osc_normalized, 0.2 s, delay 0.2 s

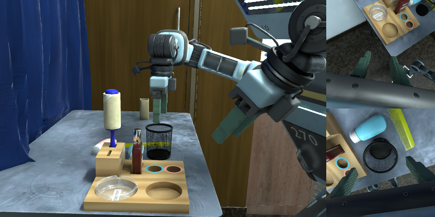R 479 -265 141, 0 -1 -100, -43 -90 1, 104. L 479 173 224, 30 -51 -80, -86 -51 0, 42. Base. Camera 712 589 373, -26 -94 -24, -96 27 3

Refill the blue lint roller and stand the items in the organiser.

[0.017, -0.009, -0.100, 0.012, -0.006, 0.000, -0.89, 0.000, 0.000, 0.000, 0.000, 0.000, 0.000, 0.24, 0.000, 0.000, 0.000]
